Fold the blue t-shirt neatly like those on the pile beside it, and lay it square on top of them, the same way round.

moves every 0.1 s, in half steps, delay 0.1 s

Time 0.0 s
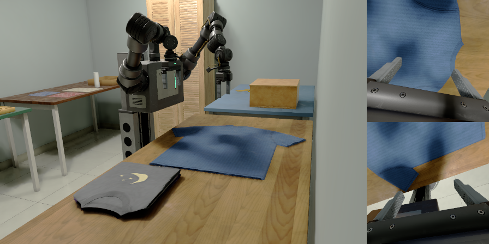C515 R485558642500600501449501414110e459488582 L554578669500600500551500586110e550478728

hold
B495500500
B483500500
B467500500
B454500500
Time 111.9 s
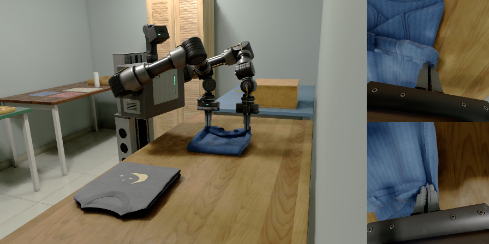C515 R530614648494599487408500539003e513515608 L578615628494599488592500461003e585521694

R512520529507500497500e513540501 L512522529507500497500
R512520526507500497500e513542499 L509520527507500497500
R508516521507500497500e511536498 L507514519505500496500
R503510514e507524500 L504510512504500498500
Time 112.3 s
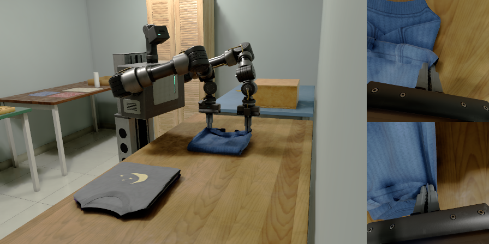C515 R533619654496600492408500539003e516524608 L580619634496600492592500461003e586523696

R501504506e504514498 L503504507
hold
hold
hold
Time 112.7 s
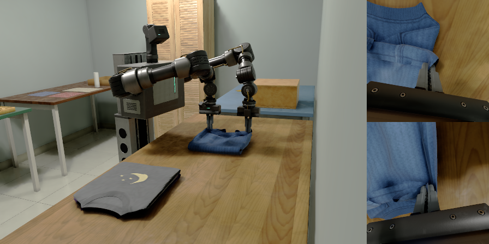C515 R533620656497600494408500539003e517528607 L581620636497600494592500461003e586523696

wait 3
R502502504 L501502506501500498500
R504504509503500499500e503512499 L504506509
R506506516506500499500e507530497 L505508515504500498500
R508508517507500497500e509544494 L508508517507500497500
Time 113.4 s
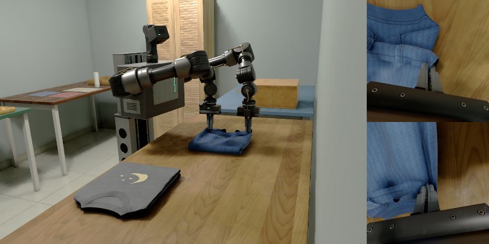C515 R534621657498600494408500539003e517528608 L582621637498600494592500461003e586524696

R510510518507500497500e509554496 L510508518507500497500
R508510517e509556494 L507508519507500497500
R506508516504500498500e506548502 L505508518
R504506512504500498500e503532495 L506506513504500498500
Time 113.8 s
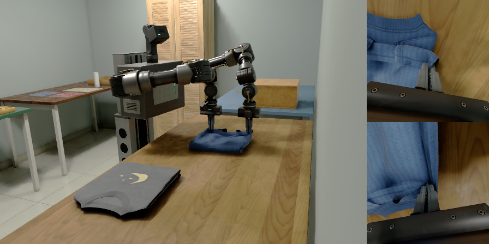C515 R536623660499600498408500539003e519539606 L583623640499600499592500461003e586524696

R503502507e501514498
Re500504500
hold
hold
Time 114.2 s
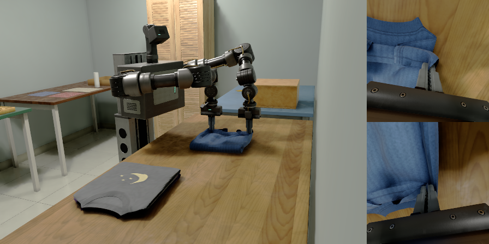C515 R536623662500600500408500539003e520543606 L584623642500600500592500461003e586524696

hold
hold
L500502500
L499502502
hold
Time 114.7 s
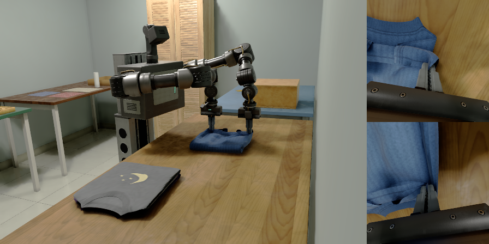C515 R536623662500600500408500539003e520543606 L584623642500600500592500461003e586524696

hold
hold
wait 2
R494500501500500500519 L506500499500500500519
R490500505 L511500498
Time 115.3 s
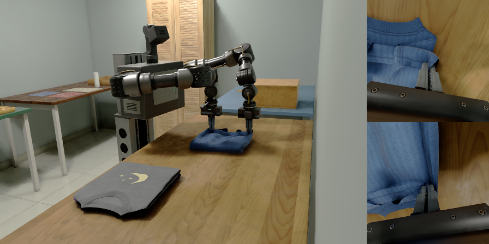C515 R536623662500600500408500539003e520543606 L584624642500600500592500461003e586524696

R493500507503500499500 L511500502
R500500512506500499500 L508498510504500498500e497488498
R506496520508500498500e501512498 L510494521507500497500
R509494531512500496500e501518503 L511492528510500495500
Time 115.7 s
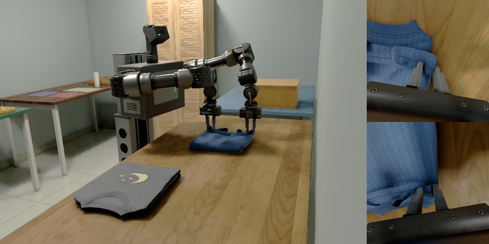C515 R536623664501600502408500539022e520543606 L586623643501600502592500461022e586524696

R511490535513498494500e501520498 L513490532512500496500
R512486534513498494500e501520498 L513484532515502495500
R512482534513500494500 L512478529515500495500
R511476531513502494500e499486497 L511474528513500494500
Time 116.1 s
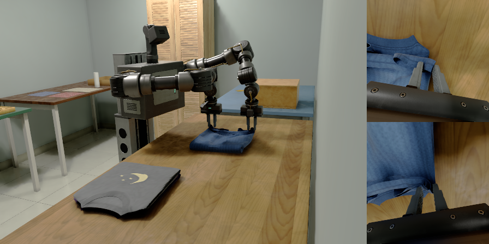C515 R538621671504599511407500538022e520547606 L589621650504599511592500461022e585521696

R507472523510500495500e497462493 L508470521510500495500
R505466515509500496500e495450490 L506468513509500496500
R501466503503500499500e494448491 L499466502
R498464492e492442495 L496464491500500500500
